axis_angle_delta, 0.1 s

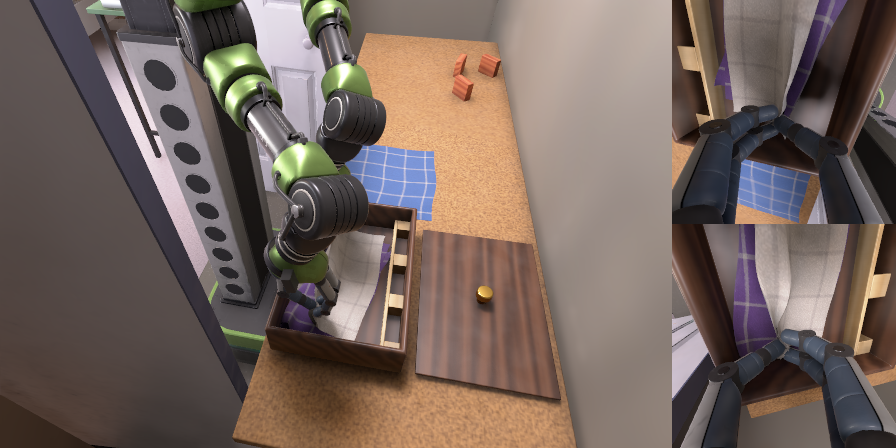R 251 -433 882, 20 0 -98, 98 1 20, 0, tips 0 -8 143, 12 5 145, -12 5 145. L 250 -244 882, 20 0 -98, -98 -1 -20, 0, tips 0 -2 142, 12 -15 144, -12 -12 146. Base. Camera 354 -759 1451, -14 66 -74, 98 20 0

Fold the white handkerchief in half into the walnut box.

right position: 0.0 0.0 0.0; thumb: 0.0 0.7 -0.3; index: 0.0 -0.6 -0.3; middle: 0.0 -0.6 -0.3
left position: 0.0 0.0 0.0; thumb: 0.0 -0.5 -0.3; index: 0.0 0.1 0.0; middle: 0.0 1.1 -0.4
base: 0.0 0.0 0.0
